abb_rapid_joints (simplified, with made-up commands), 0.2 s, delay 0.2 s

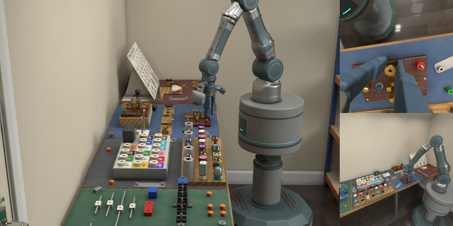R joints -25 19 133 0 28 59, 379 161 798, 0 0 -100, 56 83 0, 24. Torso joints 63. Base. Camera 842 2542 1626, -11 -94 -32, -99 12 -1
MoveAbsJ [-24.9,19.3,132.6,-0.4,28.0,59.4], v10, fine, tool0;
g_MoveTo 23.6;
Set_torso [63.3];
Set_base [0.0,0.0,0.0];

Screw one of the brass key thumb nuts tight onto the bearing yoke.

MoveAbsJ [-24.8,19.3,132.3,-0.6,27.9,71.9], v10, fine, tool0;
g_MoveTo 0.0;
Set_base [0.1,-0.3,0.0];
